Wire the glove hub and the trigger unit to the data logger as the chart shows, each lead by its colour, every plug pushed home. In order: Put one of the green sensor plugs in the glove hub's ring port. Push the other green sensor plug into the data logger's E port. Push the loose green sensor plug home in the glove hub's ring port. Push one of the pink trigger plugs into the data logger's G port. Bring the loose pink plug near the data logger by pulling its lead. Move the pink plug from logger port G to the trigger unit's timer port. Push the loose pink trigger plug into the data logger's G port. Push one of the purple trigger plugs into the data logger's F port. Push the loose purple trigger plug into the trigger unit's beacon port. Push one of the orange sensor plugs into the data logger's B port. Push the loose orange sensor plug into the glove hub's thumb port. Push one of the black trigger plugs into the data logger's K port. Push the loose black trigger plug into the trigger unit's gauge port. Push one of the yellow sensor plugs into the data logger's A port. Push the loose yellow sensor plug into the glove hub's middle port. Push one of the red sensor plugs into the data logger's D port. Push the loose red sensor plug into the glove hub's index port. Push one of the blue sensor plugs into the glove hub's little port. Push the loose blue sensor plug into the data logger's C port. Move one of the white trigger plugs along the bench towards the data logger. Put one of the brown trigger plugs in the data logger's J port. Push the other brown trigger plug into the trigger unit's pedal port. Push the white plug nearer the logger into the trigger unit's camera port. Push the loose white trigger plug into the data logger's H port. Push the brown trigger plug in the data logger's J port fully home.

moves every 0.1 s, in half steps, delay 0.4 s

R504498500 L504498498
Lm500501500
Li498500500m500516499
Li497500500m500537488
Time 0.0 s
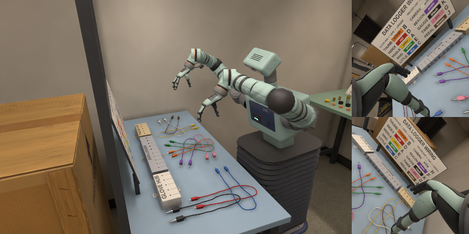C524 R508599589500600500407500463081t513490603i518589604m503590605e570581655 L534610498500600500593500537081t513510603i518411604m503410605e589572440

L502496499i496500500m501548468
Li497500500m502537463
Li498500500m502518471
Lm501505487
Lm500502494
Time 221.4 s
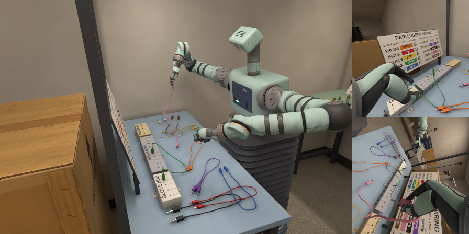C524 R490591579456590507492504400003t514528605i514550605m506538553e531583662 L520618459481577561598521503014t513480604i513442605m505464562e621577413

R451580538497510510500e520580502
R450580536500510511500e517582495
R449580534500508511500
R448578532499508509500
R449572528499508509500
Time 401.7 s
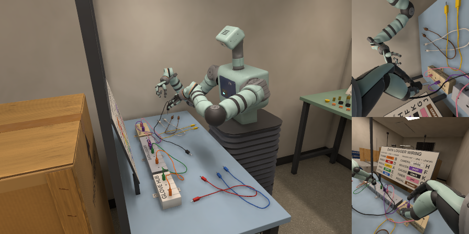C524 R475619611517577439416479450014t513521605i513558605m506536563e527649667 L482625567425565488519504402002t514470604i513449605m505462552e537602479

L424540479505472487500
L431532479503480492500
L442526481
L456524483502496499500t502479491i504523490
L473526487
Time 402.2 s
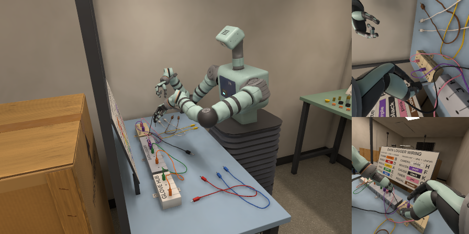C524 R475619611517577438416479450014t513521605i513558605m506536563e527649667 L461640563443576469548500412002t514470604i513449605m505462552e531608491

L488528492
L496524495
L501516497
hold
hold
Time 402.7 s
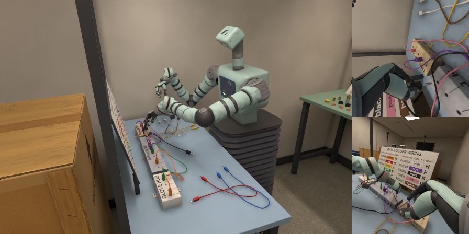C524 R475619611517577438416479450014t513521605i513558605m506536563e527649667 L450649560446577466552499415002t514470604i515449606m505462552e530611496

hold
hold
hold
hold
hold
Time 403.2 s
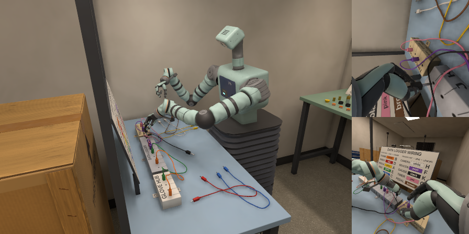C524 R475619611517577438416479450014t513521605i513558605m506536563e527649667 L450651559446577467552500415002t514470604i515449606m505462552e531612496

hold
hold
L502496495
hold
hold
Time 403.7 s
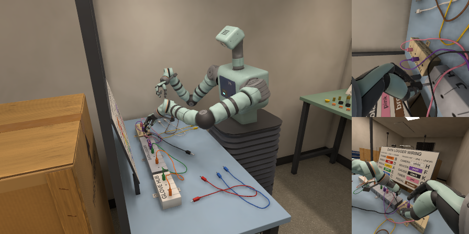C524 R475619611517577438416479450014t513521605i513558605m506536563e527649667 L450651559446577467552500415002t514470604i515449606m505462552e531612496

hold
L506498498502500504500
L506498498503500507500
L507500495506500510500
L508500494509500511500t504479491i503523489
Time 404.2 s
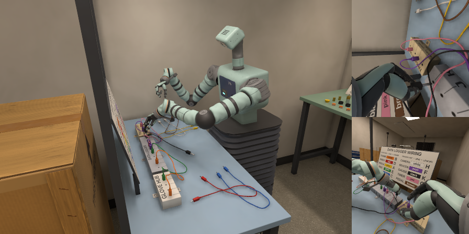C524 R475619611517577438416479450014t513521605i513558605m506536563e527649667 L450651559446577467552500415002t514470604i515449606m505462552e531612496

L508500494506500510500
L506498498503500507500
L504498498
L504498498501500502500
hold
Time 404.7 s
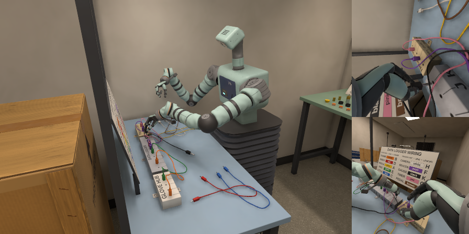C524 R475619611517577438416479450014t513521605i513558605m506536563e527649667 L451652558439574471552509415002t515470604i513449605m505462552e534617493

hold
Lt500479491
hold
L502496499
hold
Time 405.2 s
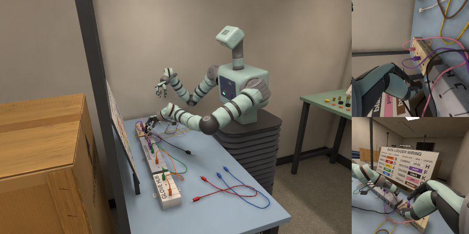C524 R475619611517577438416479450014t513521605i513558605m506536563e527649667 L451652558438573471552510415002t517471604i513450605m505462552e535618492

hold
L508496499t499479491
L515498500
L520498501
L522496500
L517496499
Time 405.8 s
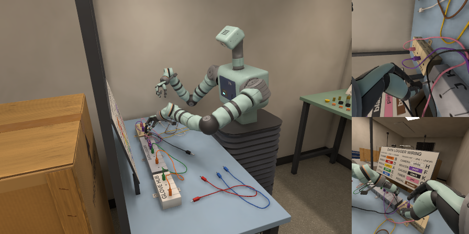C524 R475619611517577438416479450014t513521605i513558605m506536563e527649667 L452652558438573471552510415002t516471604i513450605m505462552e535618492

L506496498
L492496497
L482496499
L484498498
L488498498t499479491
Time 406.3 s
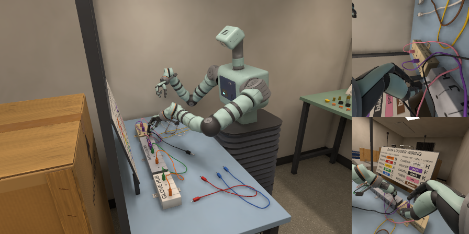C524 R475619611517577438416479450014t513521605i513558605m506536563e527649667 L455652558438573471552511415002t515471604i513449605m505462552e536619491

hold
L502496499
hold
hold
hold
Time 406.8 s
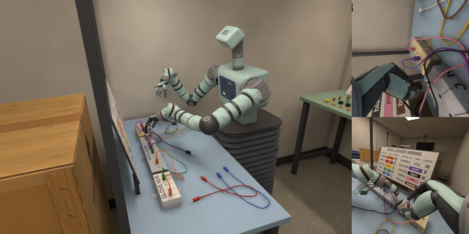C524 R475619611517577438416479450014t513521605i513558605m506536563e527649667 L451652558438573471552510415002t514471604i513449605m505462552e535618493

hold
hold
L504498498499500498500
L504498500497500497500
L504500500495500498500
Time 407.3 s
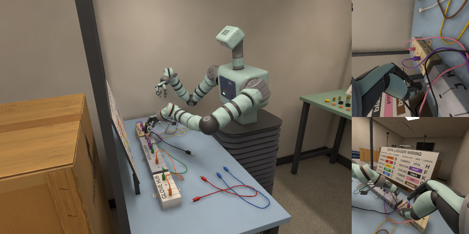C524 R475619611517577438416479450014t513521605i513558605m506536563e527649667 L451652558438573471552510415002t513471604i513449605m505462552e535618493

L503500501495500498500
L500500500497500497500
L497502499
L497504499
L498506501
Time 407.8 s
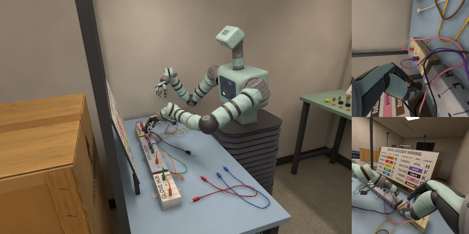C524 R475619611517577438416479450014t513521605i513558605m506536563e527649667 L451652558439573469552507415002t513471604i513449605m505462552e534617494

L502506499
L504504498
L504502498
L504498498
hold
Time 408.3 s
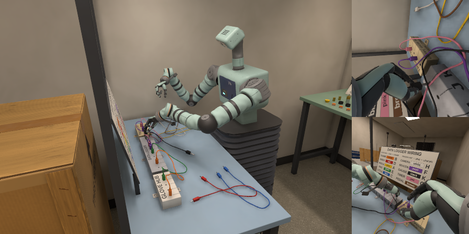C524 R475619611517577438416479450014t513521605i513558605m506536563e527649667 L450655559440574468552506415002t513471604i513449605m505462552e533618495

hold
hold
hold
hold
L504502498t503471485i507531482
L504506498t503469484i507533480
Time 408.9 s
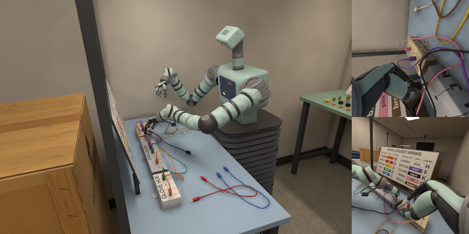C524 R475619611517577438416479450014t513521605i513558605m506536563e527649667 L451655559440574468552506415002t513471604i513449605m505462552e534618495

L504510498t503468483i507534479
L503514497
L502518495
L501522493
L501522493
L504524494
L501524493t508468483
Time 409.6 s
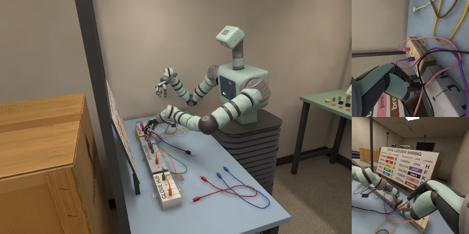C524 R475618611517577438416479450014t513521605i513558605m506536563e527649667 L451657559440573469552506415002t511470604i513450605m505462552e534620495

L500520494
L501514493t509467482i507534479
hold
hold
hold
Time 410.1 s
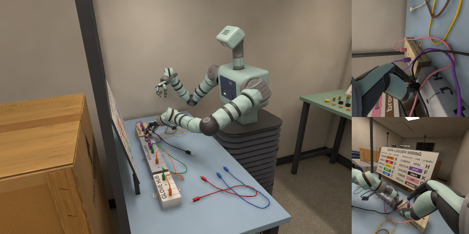C524 R475619611517577438416479450014t513521605i513558605m506536563e527649667 L451661559439573469552506415001t509470603i513450605m505462552e535622496

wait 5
Lt508471486i506531483m500500501
L502504495t506486494i503516493m500502503
L502502495t504504500i500498499m500502506
L503500497t504509501i499493500m500501509
Lt504511501i499493500
L504496498t503510501i499494500
L502488499499504498500t501504500i500498500
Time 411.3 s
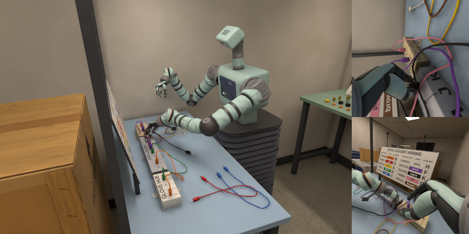C524 R475619611517577438416479450014t513521605i513558605m506536563e527649667 L451662559440573469552506415002t509470603i514448605m505464555e535622496

L502484499498508494500
L499482498497510493500t499499500i500501500
L498480496497512493500e485458495
L499480498500510494500
L502486499500506496500
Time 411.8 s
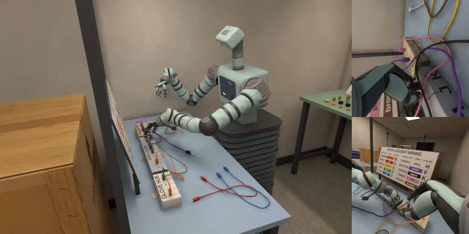C524 R475618611517577438416479450014t513521605i513558605m506536563e527649667 L451661559441574469549504413015t513480604i513441605m505464562e534620495

L502492499
hold
hold
hold
Lt500496500i500504500
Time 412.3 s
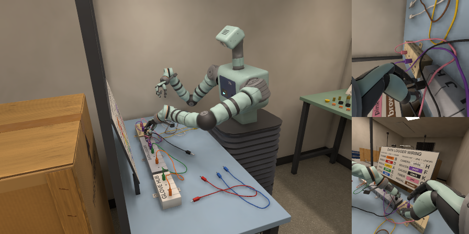C524 R475619611517577438416479450014t513521605i513558605m506536563e527649667 L450658559442577473543501410014t513480604i513442605m505464562e532613494

hold
Lt500496500i500504500
Lt500496500i500504500
Li500504500
Lt500497500i500504500
Lt500497500i500504500
Lt500496500i501504500
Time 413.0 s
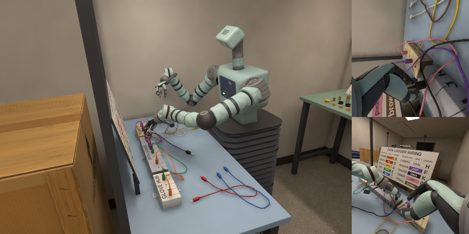C524 R475619611517577438416479450014t513521605i513558605m506536563e527648667 L450657559442577473543501410009t513476604i513445605m505464562e532613494

Li501505500
Lt500496500i500499500
Lt500496500i500499500
Lt500496500
Lt500495500
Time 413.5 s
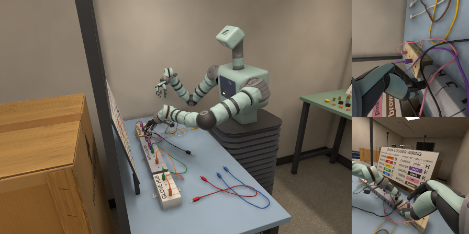C524 R475619611517577438416479450014t513521605i513558605m506536563e527648667 L450657559442577473543501410002t513471604i513450606m505464562e532613494

Lt501496498i501506498
Lt502490496i502513496m500500498
Lt502484493i503518493m500500497
Lt502484493i503517493
L504498498t502482492i503518492m500500497
Lt502480491i502520491m500500497
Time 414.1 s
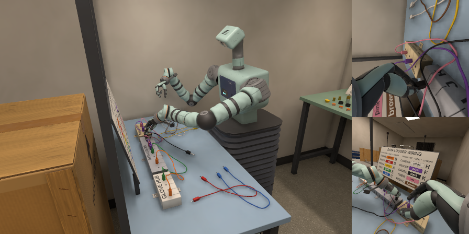C524 R475619611517577438416479450014t513521605i513558605m506536563e527648667 L450657559442577473543501410000t513467604i514452605m505464562e532612494

Lt501478490i501522489
Lm500500497
hold
Lm500500497
L503502497t505469482i506530481
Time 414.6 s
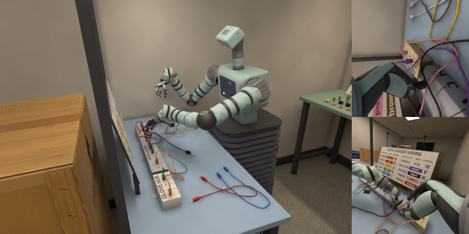C524 R475619611517577438416479450014t513521605i513558605m506536563e527649667 L450657559442577473543501410000t512467604i514453605m505464557e532613494

L503508497t505467480i506532479m500499498
L502514495i507532479
L501518493499500498500m500499499
L501522493
hold
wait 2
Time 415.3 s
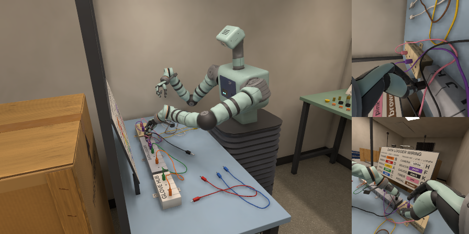C524 R475618611517577438416479450014t513521605i513558605m506536563e527648667 L450658559441576473543501410000t511466604i513453605m506463553e532613494

L505520496t506470483i507531481
L510518498t504482492i504520491m500501504
L518512501t502498499i501505498m500502505
L524508505t502504501i500499500m500501505
L524506505t501507502
L519506505t501507502m500500502
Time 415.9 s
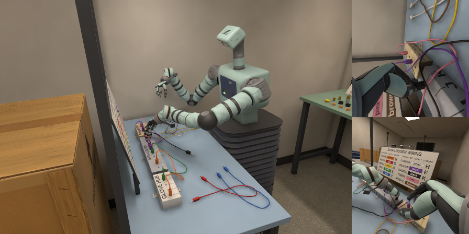C524 R475619611517577438416479450014t513521605i513558605m506536563e527649667 L451658559441576473543502410000t511465603i513452605m506462553e532614494

L510494503t500503501i500501500m500500502
hold
Lm500500502
Lt500499500
Lm500500502
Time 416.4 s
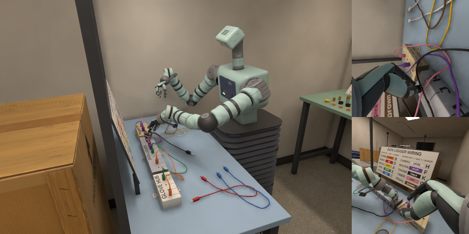C524 R475619611517577438416479450014t513521605i513558605m506536563e527649667 L455659560442577473543500410000t513470605i513451605m506464559e533615493

hold
Lt500502500i500498500
Lt500508500i499492500
L504496500t500510500i499490500
L505494502
L508494503498500501500
L508492503i500498500
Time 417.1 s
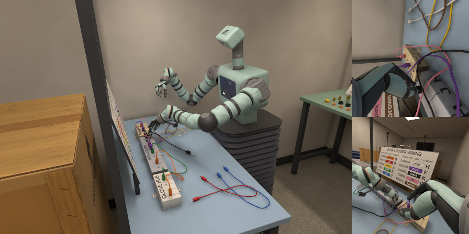C524 R475618611517577438416479450014t513521605i513558605m506536563e527648667 L455659560442577473543500410002t513471605i513450605m506464562e533615493

L508492503
L508492503
L508494503
L507494501
hold
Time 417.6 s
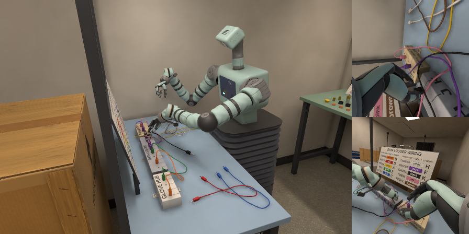C524 R475619611517577438416479450014t513521605i513558605m506536563e527648667 L456658561442577472543500410014t513479605i513442605m506464562e533615493

hold
L503498501
hold
hold
L504496498
hold
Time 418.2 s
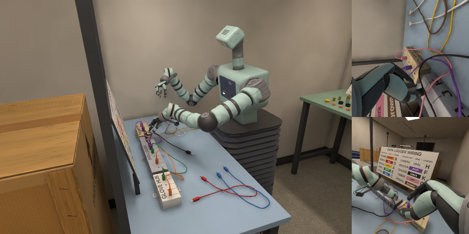C524 R475619611517577438416479450014t513521605i513558605m506536563e527648667 L457657562442577472543500410014t513479605i513442605m506464562e533615493

hold
L499500498
L496502495
L493506494
L488510492
L485508491
L485504489
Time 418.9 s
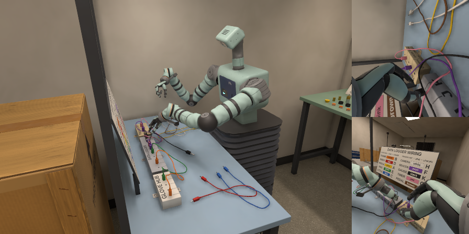C524 R475619611517577438416479450014t513521605i513558605m506536563e527648667 L456658562442577472543500410014t513479605i513442605m506464562e533615493

L487502490
L490498491
L492496492
L496498495
hold
